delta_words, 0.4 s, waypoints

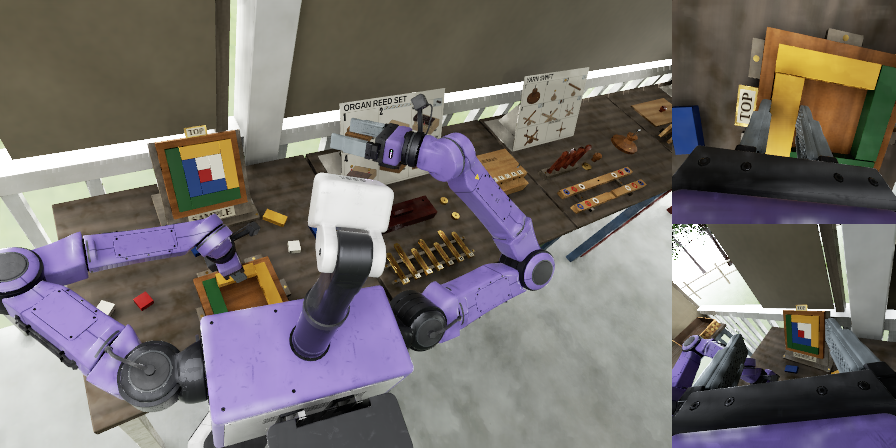R 144 534 639, -88 26 39, 45 24 86, 94. L -44 948 528, 29 94 15, 46 0 -89, 32. Base. Camera 1003, 18 78 60, 98 -22 0

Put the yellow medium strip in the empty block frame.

R right 0 L right 2 down 4 away 2 tipnear 2 tipleft 3 close 10 B500500500
